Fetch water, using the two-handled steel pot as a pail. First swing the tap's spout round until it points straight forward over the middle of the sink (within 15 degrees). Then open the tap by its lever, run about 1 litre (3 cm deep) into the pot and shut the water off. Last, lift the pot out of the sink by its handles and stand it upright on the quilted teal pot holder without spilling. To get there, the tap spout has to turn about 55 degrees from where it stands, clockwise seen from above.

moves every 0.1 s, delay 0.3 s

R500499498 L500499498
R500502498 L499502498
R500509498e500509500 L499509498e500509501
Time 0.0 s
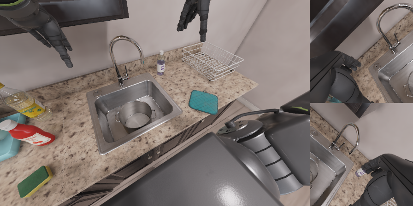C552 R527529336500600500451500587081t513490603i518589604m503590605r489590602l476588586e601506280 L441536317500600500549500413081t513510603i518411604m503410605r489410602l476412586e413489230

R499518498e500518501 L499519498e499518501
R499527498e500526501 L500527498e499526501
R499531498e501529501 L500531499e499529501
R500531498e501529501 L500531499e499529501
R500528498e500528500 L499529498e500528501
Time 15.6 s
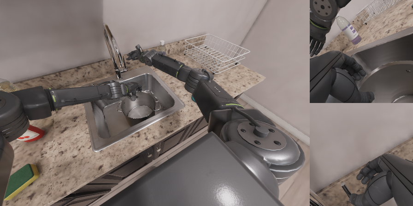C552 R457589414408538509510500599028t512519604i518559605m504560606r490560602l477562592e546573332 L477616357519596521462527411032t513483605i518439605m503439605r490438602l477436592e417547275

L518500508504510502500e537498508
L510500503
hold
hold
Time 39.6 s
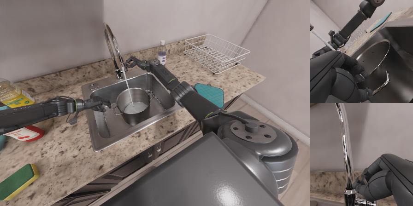C552 R452598402412544484460450577000t511539602i518538604m504540604r489554600l477540592e533586326 L432621333536591522423542452021t512477604i520444606m505444605r492467555l482467550e392549253

Rt512530480
hold
hold
hold
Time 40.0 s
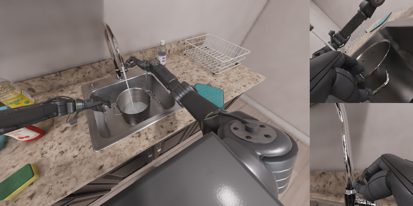C552 R452598402412544484460450577000t511539602i518538604m504540604r489554600l477540592e534586326 L432621333536591522423542452021t512477604i520444606m505444605r492467555l482467550e392549253

hold
hold
Rm501483487
hold
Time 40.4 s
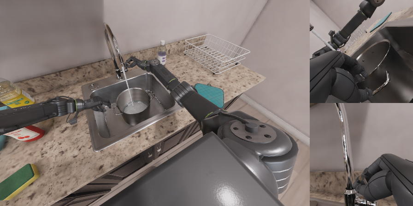C552 R452598402412544484460450577000t511539602i518538604m504540604r489554600l477540592e534586326 L432621333536591522423542452021t512477604i520444606m505444605r492467555l482467550e392549253

hold
hold
hold
hold
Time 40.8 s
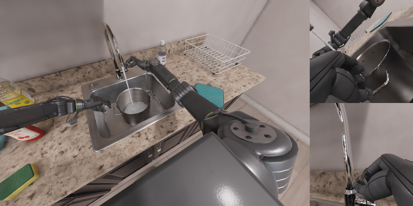C552 R452598402412544484460450577000t511539602i518538604m504541604r489554600l477540592e534586326 L432621333536591522423542452021t512477604i520444606m505444605r492467555l482467550e392549253

R507499500497502500500
R506498501495503500500
R504496504491506501500
R503494507488509502500i497479487
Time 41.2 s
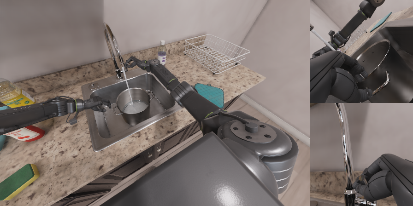C552 R452598402412544484460450577000t511539602i518538604m504541604r489554600l477540592e534586326 L432621333536591522423542452021t512477604i520444606m505444605r492467555l482467550e392549253

R501491510484512502500
R500491512482514502500
R500491513482515502500
R499491514482516502500e507485508
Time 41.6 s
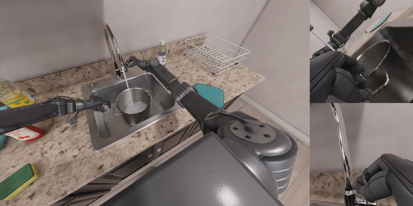C552 R452598403411542485465455582000t511538602i518538604m504540604r489554600l477540592e534587326 L432621333536591523423542452021t512477604i520444606m505444605r492467555l482467550e391549254

R498492514482516501500e507478511
R498493515482517501500t513532478m501491495
R497494515483517500500
R497495515484517499500
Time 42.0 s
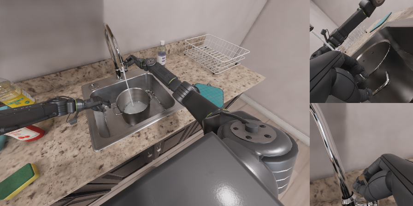C552 R450596407408538491479471593000t511538602i518538604m504539603r489552600l477540592e536586327 L432621333536591523423542452021t512477604i520444606m505444605r492467555l482467550e391549254

R497496516484515498500i497478486l503500499
R497497517485514498500
R498497515488511497500
R500498512491508498500
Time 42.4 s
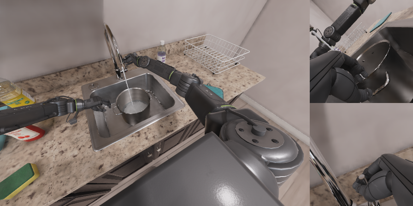C552 R447594411407537500496489599000t512539602i518539604m503538603r489551600l476539592e537575332 L432621333536591523423542452021t512477604i520444606m505444605r492467555l482467550e391549254

Ri497477485r501494498l506501501
R503499504497503500500i497476485
hold
hold
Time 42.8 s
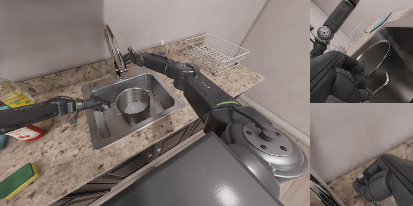C552 R445593416409541506508503600000t512538602i518539604m503538603r490549599l475538590e532566334 L432621333536591523423542452021t512477604i520444606m505444605r492467555l482467550e391549255

hold
Rm501492494r500495498l507503500
hold
R502500500500500500500m501493495l508503500
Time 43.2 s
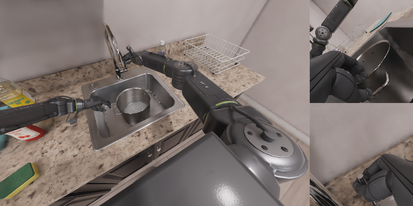C552 R445593417410542507510505599000t512538602i518540605m503537603r490548599l475537591e530565334 L432621333536591523423542452021t512477604i520444606m505444605r492467555l482467550e391549255

hold
R501500500i497475484
hold
R502500501t508521489i498484492m500496497r500497499l504502501
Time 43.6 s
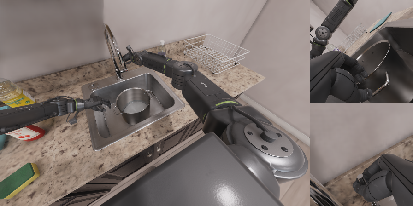C552 R445594417410543508511505599000t513537602i518540605m504537603r490548599l476538591e530565334 L432621333536591523423542452021t512477604i520444606m505444605r492467555l482467550e391549255

R503499501499500503500t501504499i500497499m500499500r500499500l501500500
R504498501t500499500i500501500m500501500r500501500l500501500
R504499500500500503500t500499499i500502500m501502500r500502500l500503500
R504499499501500503500t500499499i500505501m500503500r500503500l501503501
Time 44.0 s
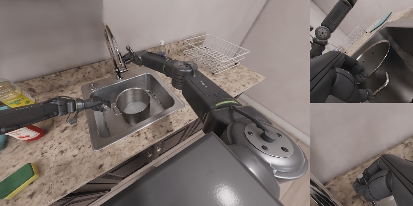C552 R444594417410544508511504599000t512537602i518540605m503537603r489548600l476538591e529565334 L432621333536591523423542452021t512477604i520444606m505444605r492467555l482467550e391549255

R505499497t500499499i500504500m500503500r500503500l500503501
R505498496502500502500t500493500i501509499m500512501r500509501l501510501
R507497495t500485501i500513500m500516502r500513502l501517501
R511494494t500477501i500521499m500519501r500518502l501521501
